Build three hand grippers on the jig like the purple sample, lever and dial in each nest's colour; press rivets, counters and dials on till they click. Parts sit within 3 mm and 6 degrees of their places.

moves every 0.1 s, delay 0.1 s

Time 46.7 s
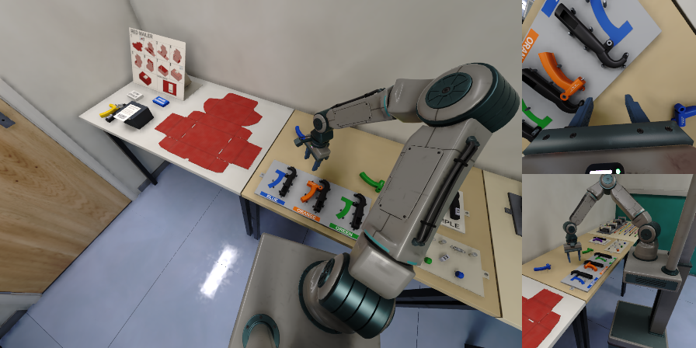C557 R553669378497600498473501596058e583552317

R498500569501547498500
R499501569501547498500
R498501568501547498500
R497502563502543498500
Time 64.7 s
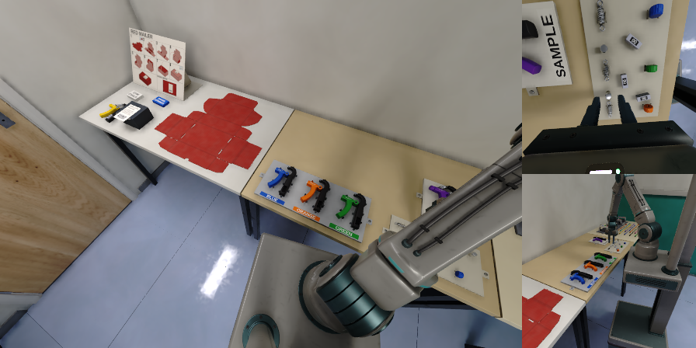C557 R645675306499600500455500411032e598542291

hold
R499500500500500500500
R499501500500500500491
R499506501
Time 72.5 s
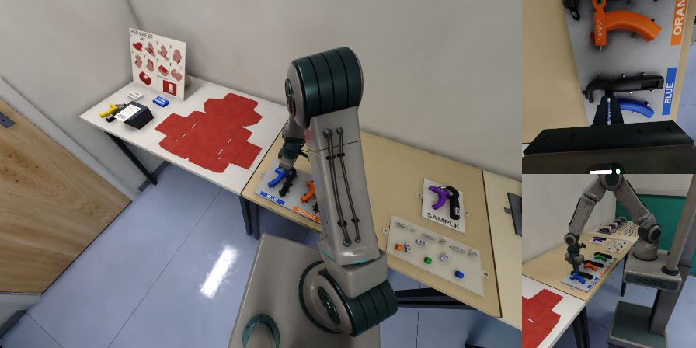C557 R528677367500600500454500411004e523546317

R500511500
R500514500
hold
hold
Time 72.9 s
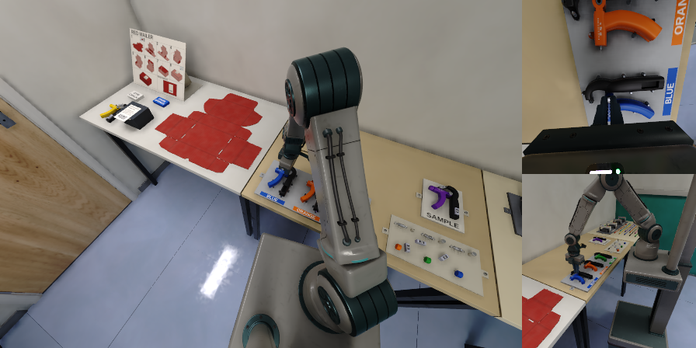C557 R528677368500600501454500411004e523546318

R500509500
R500505500
R500502500
R499501500
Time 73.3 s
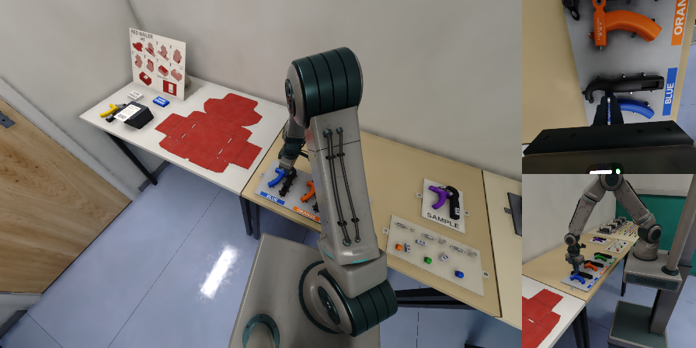C557 R528677367500600500454500411004e524546318

R499500500
hold
hold
hold
R501492499
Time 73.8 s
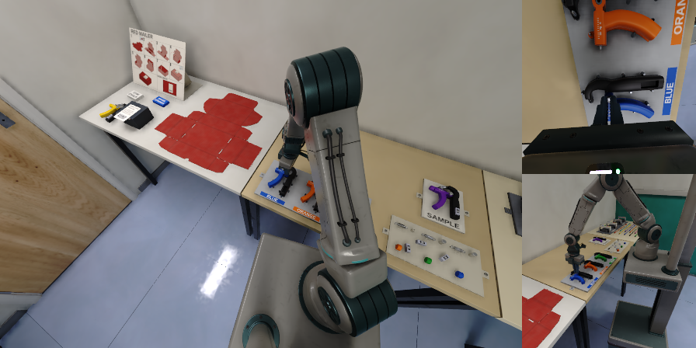C557 R528677367500600500454500411004e523546317

R505484497500500500528
R522481488
R541486479
R554492473
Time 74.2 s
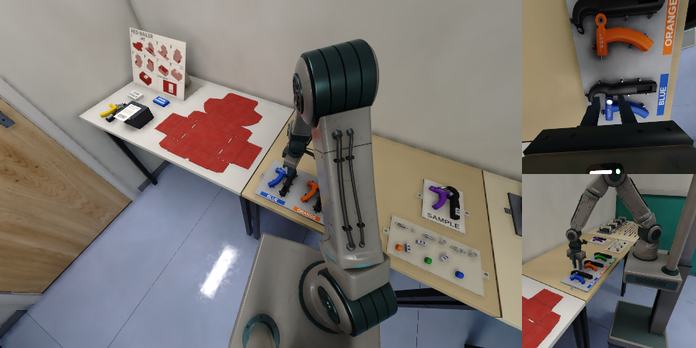C557 R534671364500600500454500411032e526542313

R558497469
R559500468
R560501468
R560500468499500500500
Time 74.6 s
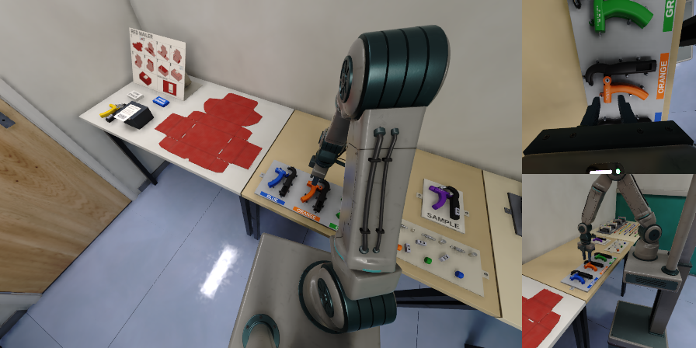C557 R558670351500600501454500411032e540536309

R560500468
R560500468
R560500469
R560500469
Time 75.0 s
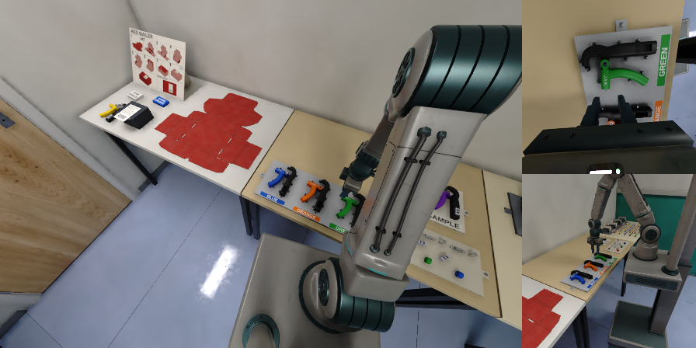C557 R584670338500600500454500411032e556534305

R559501468
R559501468
R559500469
R560500469
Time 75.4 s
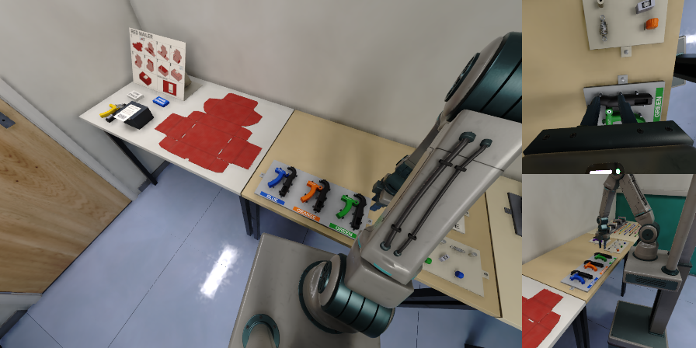C557 R612670323500600501454500411032e576535299

R560500468499500500500e536508485
R560500469e536509484
R559500469e534511485
R559500469
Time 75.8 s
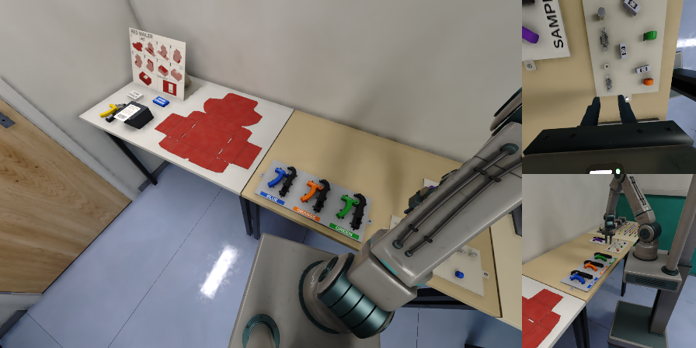C557 R634670312500600500454500411032e587537294

R559500469
R556503471
R550506474
R533511483
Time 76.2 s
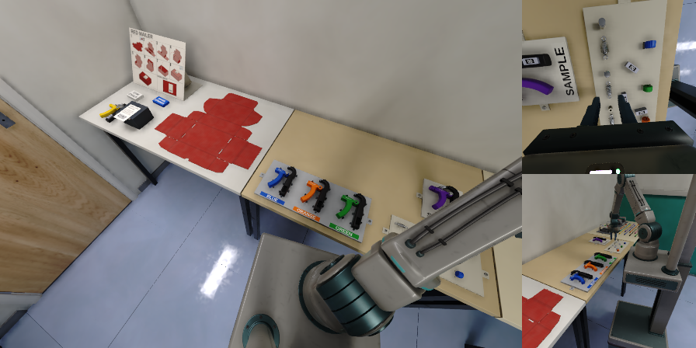C557 R658671299499600500454500411032e601544288

R515514492
R503511499
hold
R500500500
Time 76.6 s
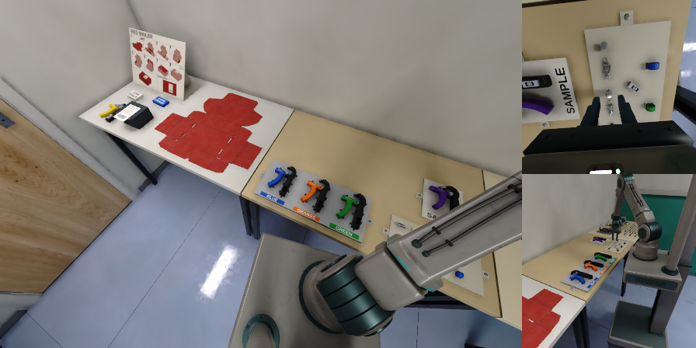C557 R665675296500600500454500411032e609549286

hold
R500501500500499500491
R500506500
R500511499500500500500
R500514499
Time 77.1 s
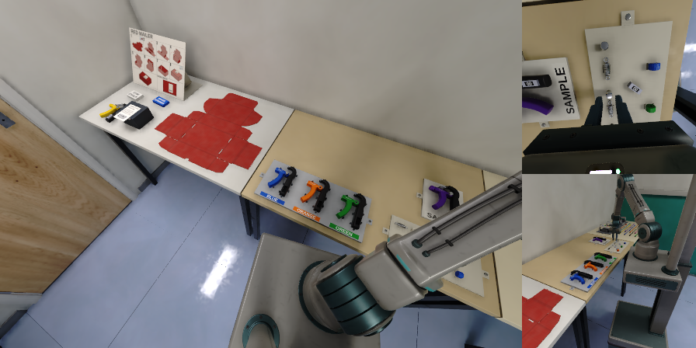C557 R665676296500600500455500411023e609550287

R500513500
R500509500
R500505500
R500502500
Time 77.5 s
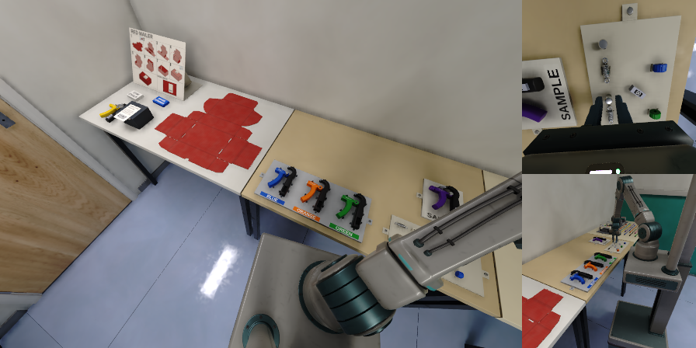C557 R665681296500600500454500411023e612553287

hold
R500500501501500500477
hold
hold
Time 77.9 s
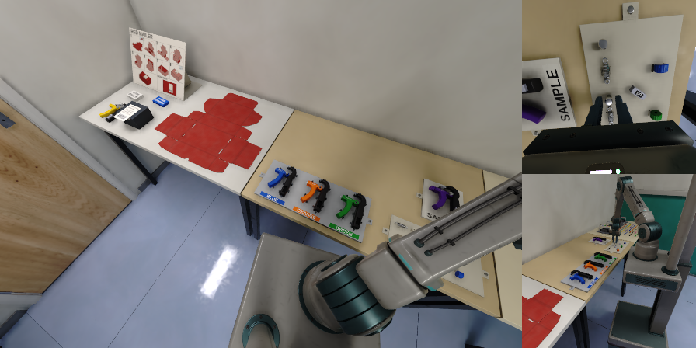C557 R665682296500600501454501411013e612553287

hold
hold
hold
R500490500
R497480501
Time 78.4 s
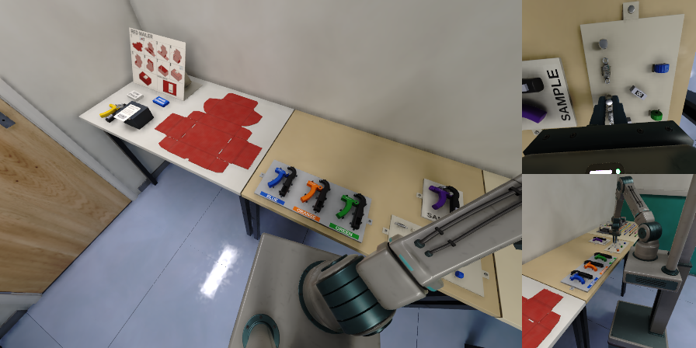C557 R665682296500600501454501411012e612553287

R483472508
R467472517
R452481526
R443493531
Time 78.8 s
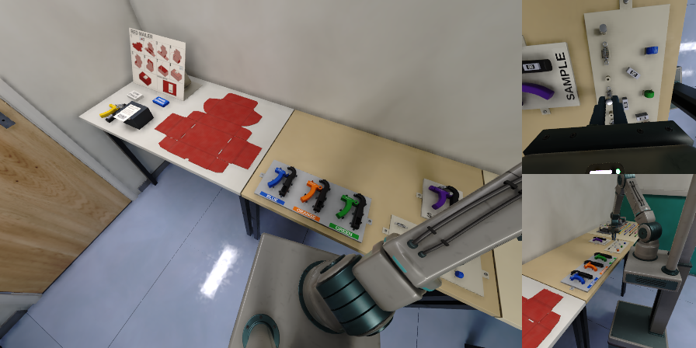C557 R656671301500600501454501411012e604545287

R438500533
R438500533
R438500533
R438500533
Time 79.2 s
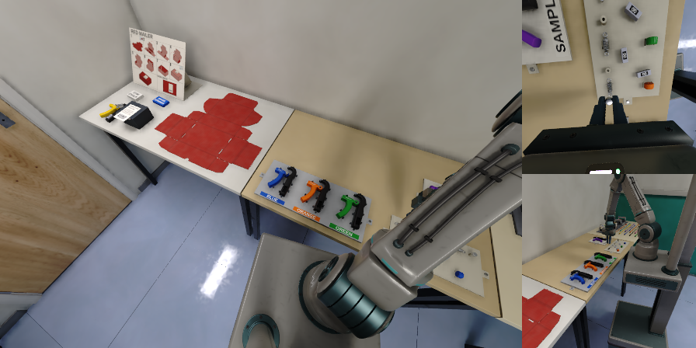C557 R630670314500600501454501411012e589538294

R438501533
R439500533
R439500533
R438500533
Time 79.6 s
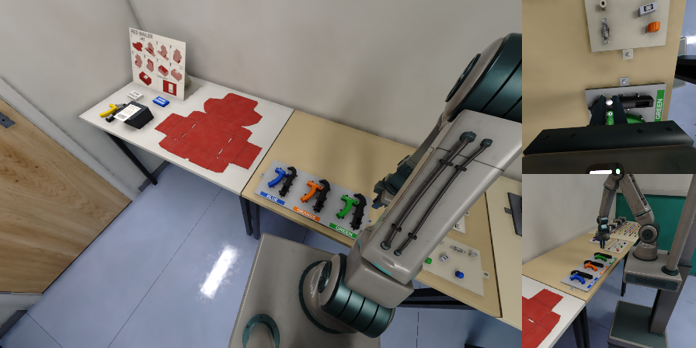C557 R604670328500600500454500411012e573535300

R438500533
R439500533e464501511
R441500532e466502510
R445501530
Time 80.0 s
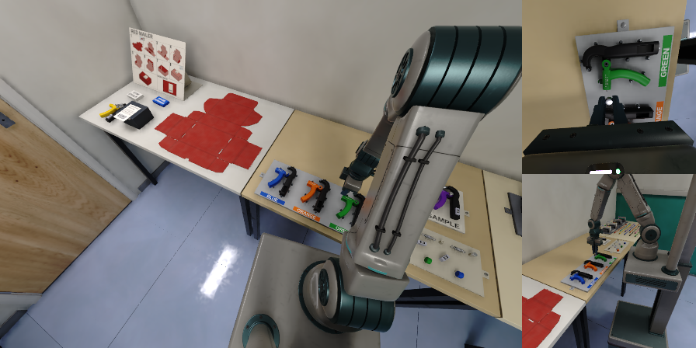C557 R578670342500600500454500411012e557534306

R458500523
R473500514
R489500506
R497500502
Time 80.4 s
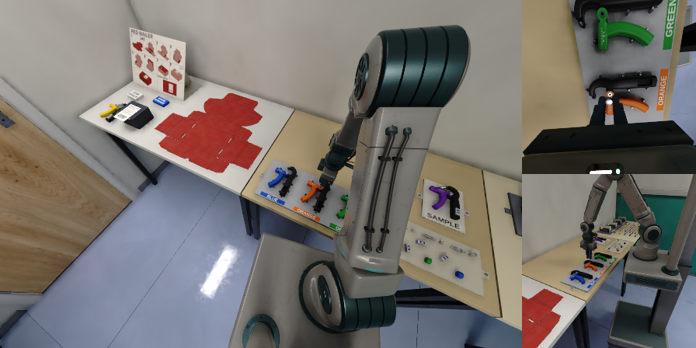C557 R562671350500600500454500411012e545536309

hold
hold
R500507499
R500515498
R500516498
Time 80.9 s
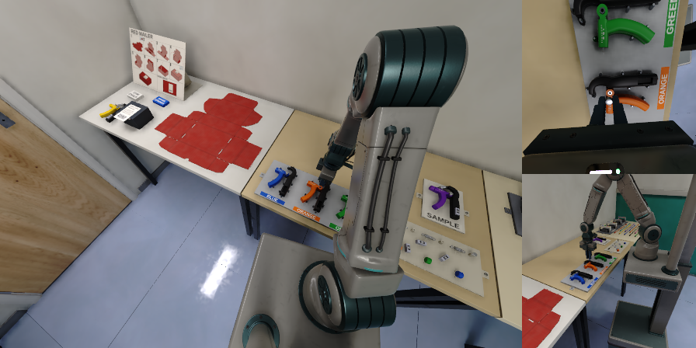C557 R562671350500600500454500411012e545536310

R500513499
R500510500
R500509500
R500505500
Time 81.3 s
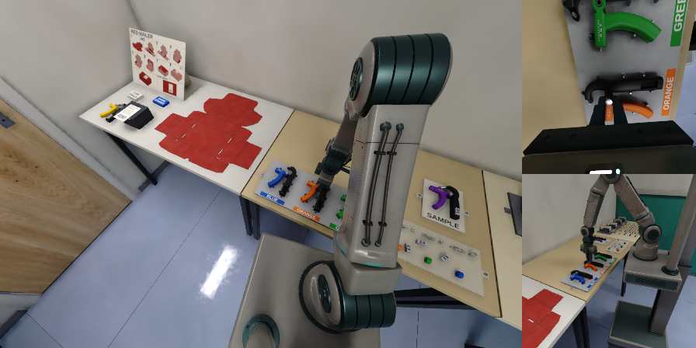C557 R562677350499600500454500411012e546540314

hold
hold
R500501500
R500501500500500500510
R500501500500500500507
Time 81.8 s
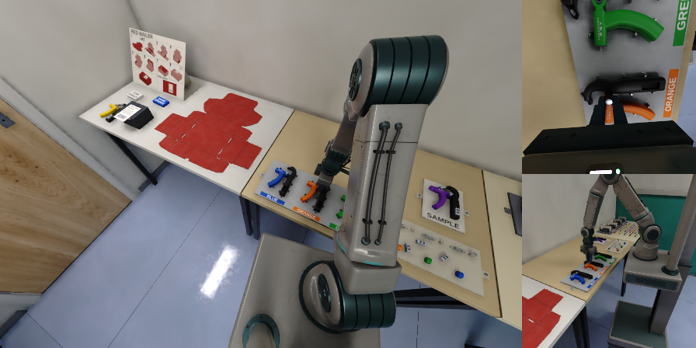C557 R561678350499600500454500411012e547540315

hold
hold
hold
R500495500
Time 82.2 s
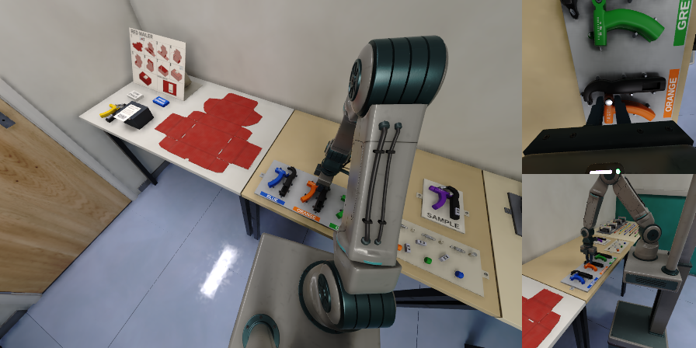C557 R561679350499600500454500411019e547540315

R500490500
R500491500
R500496500
hold
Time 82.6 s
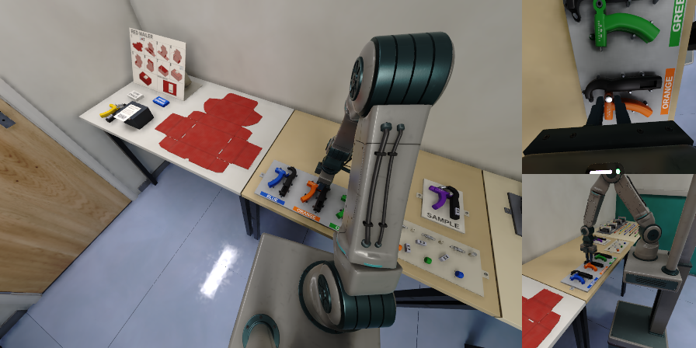C557 R562676350500600500454500411019e546539313

hold
R500500500500500500488
R500500500
hold
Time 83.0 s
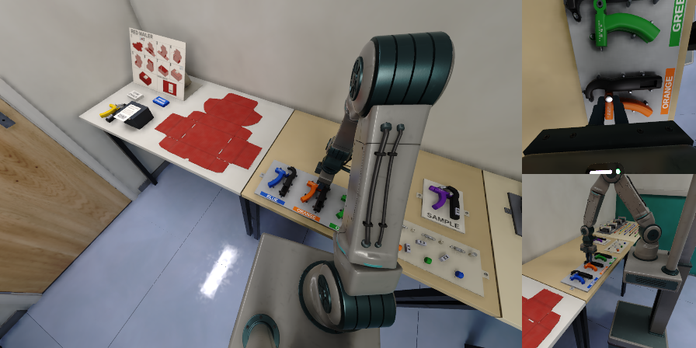C557 R561676350500600500454500411004e546539313

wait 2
R500503500
R500505500
R500504500
hold
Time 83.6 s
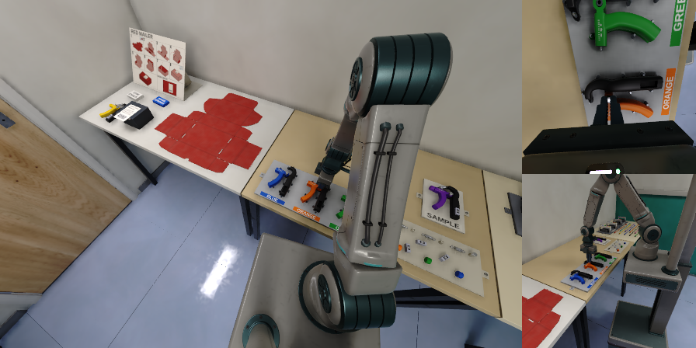C557 R561677350499600500454500411004e546539314

hold
R500505500
R500509500
R501511499
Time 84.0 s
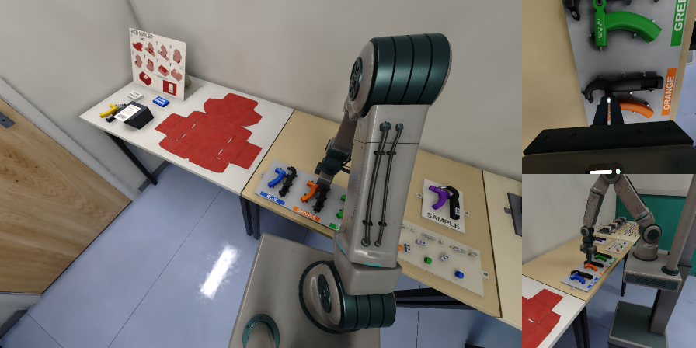C557 R561677350500600500454500411004e546539314

R500513500
hold
hold
R500509500
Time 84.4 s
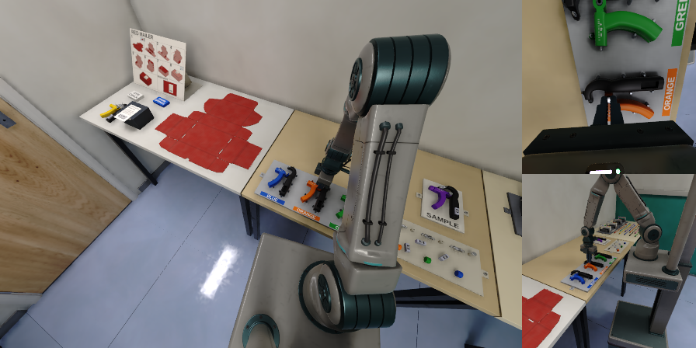C557 R562677351500600501454500411004e546540315

R500505500
R500502500
R500501500
hold
hold
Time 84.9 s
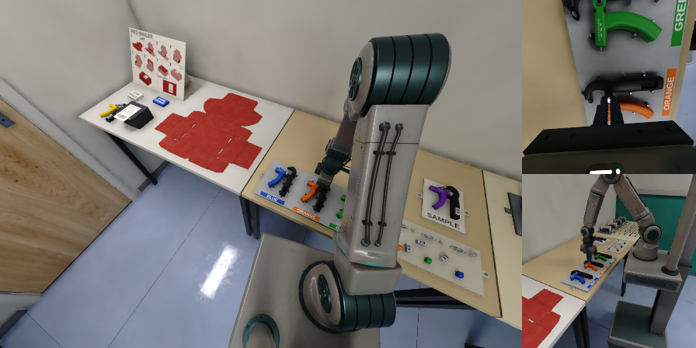C557 R561677350500600500454500411004e546539314

R501492499
R505484497500500500528
R522482488
R541486479
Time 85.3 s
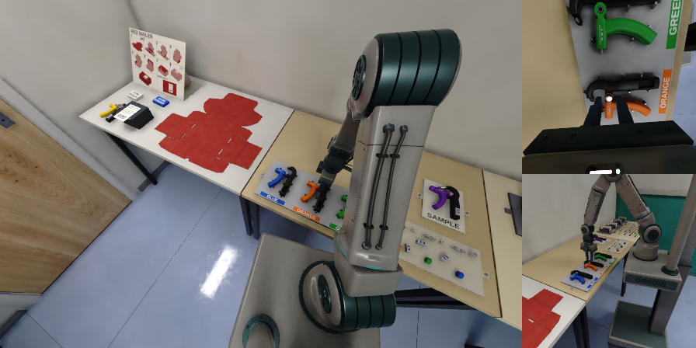C557 R563673349500600500455500411032e546537311

R554492472
R558498469
R559500468
R560500468
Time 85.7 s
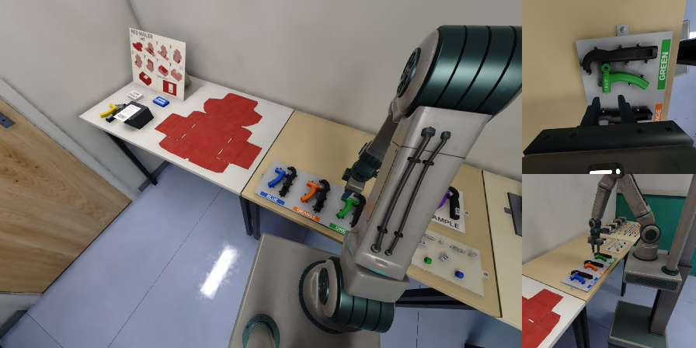C557 R586670337499600501455500411032e558534305

R560500468
R560501468
R560501469
R560500469
